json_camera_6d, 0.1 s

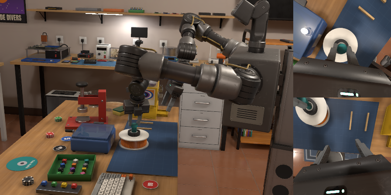R 98 41 1570, -37 89 25, -20 -34 92, 80. L -57 117 1450, -11 80 59, 97 -4 24, 30. Camera 643, 3 -96 -29
{"right": {"position": [0.098, 0.041, 1.570], "rotation": [-0.907, -0.290, -0.306, -0.201, -0.340, 0.919], "gripper": 0.080}, "left": {"position": [-0.057, 0.117, 1.450], "rotation": [-0.220, -0.594, 0.773, 0.969, -0.043, 0.243], "gripper": 0.030}}

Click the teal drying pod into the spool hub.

{"right": {"position": [0.098, 0.041, 1.570], "rotation": [-0.907, -0.290, -0.306, -0.201, -0.340, 0.919], "gripper": 0.080}, "left": {"position": [-0.057, 0.141, 1.457], "rotation": [-0.221, -0.595, 0.773, 0.969, -0.044, 0.243], "gripper": 0.020}}
